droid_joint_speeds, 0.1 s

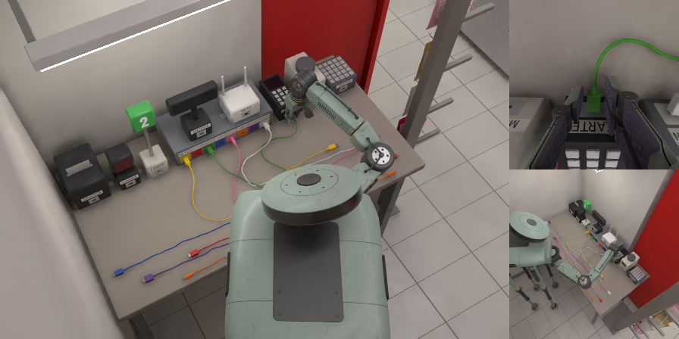R joints 51 96 -74 98 95 -94 17, 769 8 44, 16 10 -98, -52 85 0, 26. Torso joints 574. Base. Camera -577 99 1771, 54 2 -84, 3 -100 -1

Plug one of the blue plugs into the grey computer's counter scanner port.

[0.07, 0.11, 0.18, 0.04, 0.15, -0.15, 0.02, 0.78, 0.000, 0.000, 0.000, 0.00]
